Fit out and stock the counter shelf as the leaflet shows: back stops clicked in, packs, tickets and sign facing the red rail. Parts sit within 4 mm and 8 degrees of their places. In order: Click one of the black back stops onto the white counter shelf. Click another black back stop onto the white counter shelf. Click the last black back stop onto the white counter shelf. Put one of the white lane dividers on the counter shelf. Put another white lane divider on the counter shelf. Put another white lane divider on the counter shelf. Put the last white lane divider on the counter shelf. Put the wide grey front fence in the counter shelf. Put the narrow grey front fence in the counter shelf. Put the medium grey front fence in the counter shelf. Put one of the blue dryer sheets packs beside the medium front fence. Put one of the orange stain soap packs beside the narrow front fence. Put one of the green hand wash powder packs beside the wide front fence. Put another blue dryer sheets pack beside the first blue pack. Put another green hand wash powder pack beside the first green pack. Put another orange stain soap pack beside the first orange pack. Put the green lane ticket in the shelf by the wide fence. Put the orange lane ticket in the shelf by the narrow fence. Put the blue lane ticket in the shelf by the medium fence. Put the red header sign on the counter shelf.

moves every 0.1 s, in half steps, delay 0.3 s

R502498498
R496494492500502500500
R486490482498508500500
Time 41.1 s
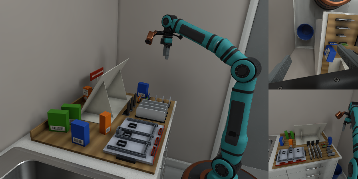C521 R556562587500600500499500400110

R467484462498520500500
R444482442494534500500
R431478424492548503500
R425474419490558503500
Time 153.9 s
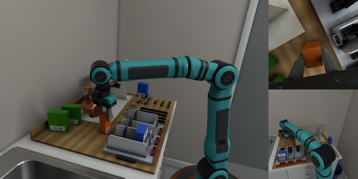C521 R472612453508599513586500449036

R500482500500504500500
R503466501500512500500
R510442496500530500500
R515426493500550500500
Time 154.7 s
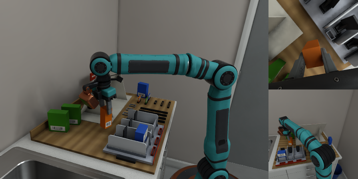C521 R474600451511599510568500426036

R546462477501576498500
R547466477500578500500
R548468479500578500500
R546468483500578500500
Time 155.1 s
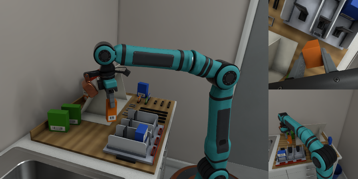C521 R482590447515599504524500403036

R538462495500578500500
R529458506500578500500
R527456513500578500500
R532462515500578500500
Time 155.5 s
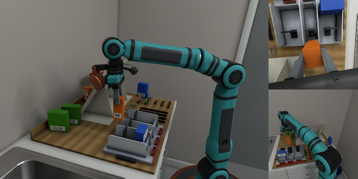C521 R490585444514599496473500404036

R542474505500576500500
R549488495500576500500
R554500486500576500500
R555506482500578500500
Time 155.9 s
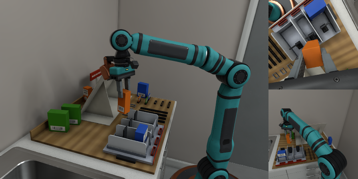C521 R495578446510599489429500429036

R558512481500578500500
R560516478500576500500
R559522477500572500500
R556526478500566500500
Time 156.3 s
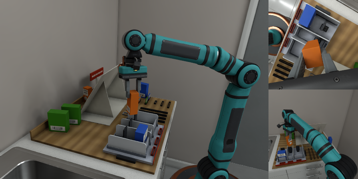C521 R507580442503599485402500478036

R549530482498556500500
R539532485498544500500
R525528492500528500500
R512522497500514500500
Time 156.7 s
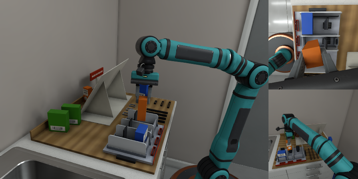C521 R516585439497599485401500516036

R504510499500506500500
hold
R502498499
hold
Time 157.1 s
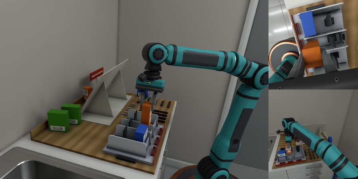C521 R519590437495599485404500529036

hold
R502512501
R503528503
R503552503
R502566501
R502568499
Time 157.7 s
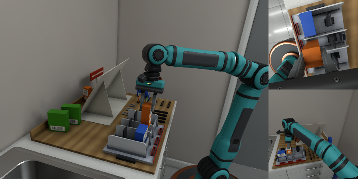C521 R519592437495599485404500529036

R502560499
R502542501
R502526501
R502510501
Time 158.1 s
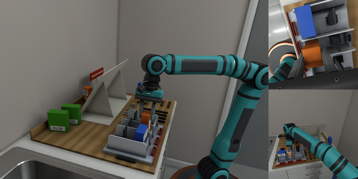C521 R519604437495599485404500529036

hold
hold
hold
R502500501500500500507
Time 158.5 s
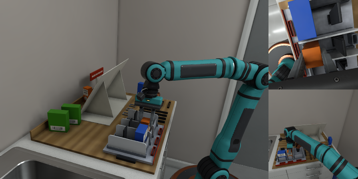C521 R519608438495599485404500529036

hold
hold
R502498499
R502490499
R502474499
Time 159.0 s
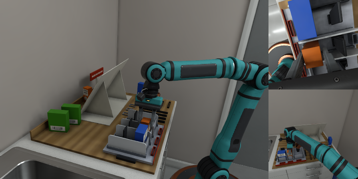C521 R519609438495599485404500529043

R500446500502498499500
R498414499502492499500
R484398496502484499500
R462400492504472499500
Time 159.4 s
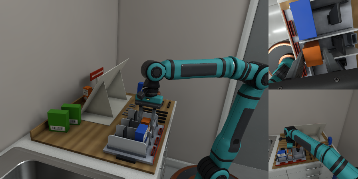C521 R519602438496599486404500528043

R432426491506462499515
R404466489508452498500
R390500491510444499500
R386518496510440501500
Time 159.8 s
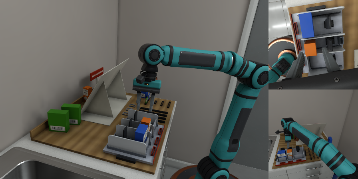C521 R512587436498599488401500513051

R388522501510438502500
R390522508510436503500
R390520510509436504500
R391518513509434505500
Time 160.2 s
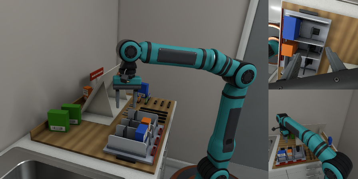C521 R491588435502600494403500476058

R390516515509434509500
R390514520508434510500
R390512522507436511500
R387512525507436510500
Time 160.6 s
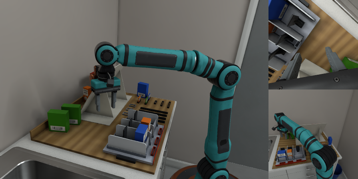C521 R470592437500600501422501437058

R386512528505438509500
R384512530504440509500
R386510536503446510500
R390510537502452510500
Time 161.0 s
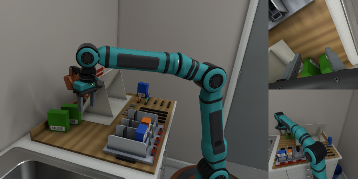C521 R445595442493600503459500409058

R402510537500460508500
R419508533501470506500
R443508524501480506500
R463508516500488504500
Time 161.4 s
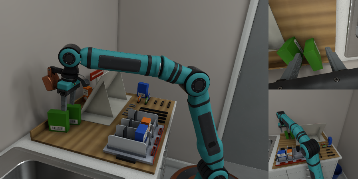C521 R427598448488599502486500401058

R483506509
hold
hold
hold
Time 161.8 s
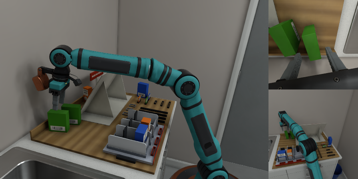C521 R418600452485599501496500400058

R502498502
hold
R502502502
R504510502
R504524502
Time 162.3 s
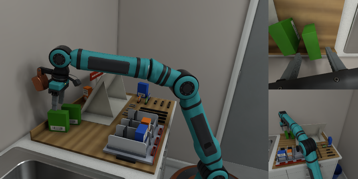C521 R418600452485599501496500400058

R502538502
R502546500
R502542500
R502532500500500500483
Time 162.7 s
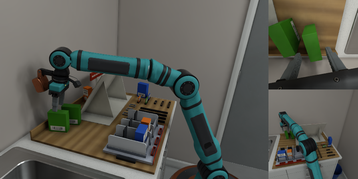C521 R418603452485599501496500400058

R502520502
R502512502
hold
hold
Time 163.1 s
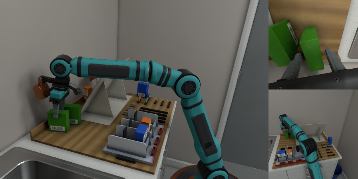C521 R418611452485599501496500400041

hold
R502498500
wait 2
R502496500500500500497
R502496500500500500496
R502498502500500502497
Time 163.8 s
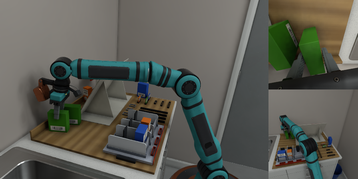C521 R418612452485599501496500400041

R502498502
hold
hold
R502488502
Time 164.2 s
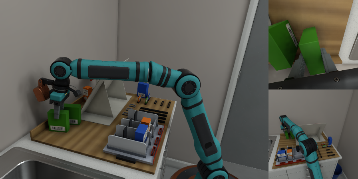C521 R418612452485599501496500400036

R502472502
R504440500500506500497
R506406500500514500496
R522384501500526500508
R550384502500536500500
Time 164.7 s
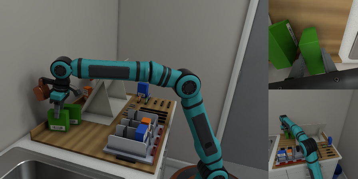C521 R418609452485599501495500400036

R583400501500546500500
R608426501500550500500
R621448502500554500500
R626460500500558500500
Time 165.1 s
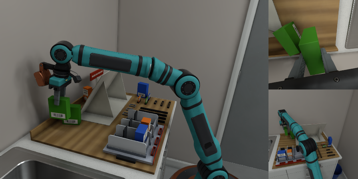C521 R426588452486599504473500404036

R627468501500560500500
R628474502500562500500
R626480505500564500500
R627484508499564499500
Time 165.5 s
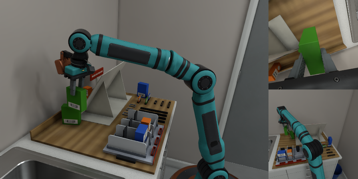C521 R446580452487599508444500417036

R627490510500564497500
R627496511501564498500
R629498510501562498500
R630498511500560500500
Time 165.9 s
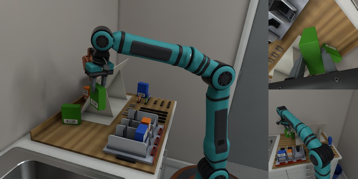C521 R469577453492599512415499447036

R633498511500558500500
R635498511500556500500
R632506510498552498500
R626516509498546498500
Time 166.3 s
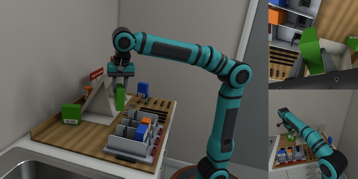C521 R493578455497599515401500485036

R603532508500538498500
R572548505500528500500
R539552502500518500500
R517542502
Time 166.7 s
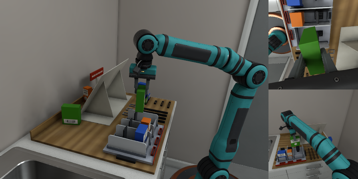C521 R518580456502599514402500518036

R508522500499504498500
R504508501
hold
hold
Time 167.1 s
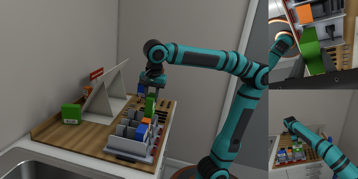C521 R525589457504599514404500529036

R502496499
hold
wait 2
R502498499
hold
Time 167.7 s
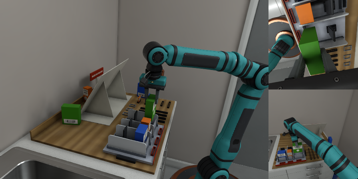C521 R525590457505599514404501529036

hold
R502496499
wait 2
R502510499
R502528501501500502500
R502550501
R502566501
R502568499
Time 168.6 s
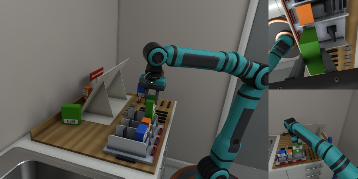C521 R525592457504599514404500529036

R502558499
R502540501
R502524501
R502510501
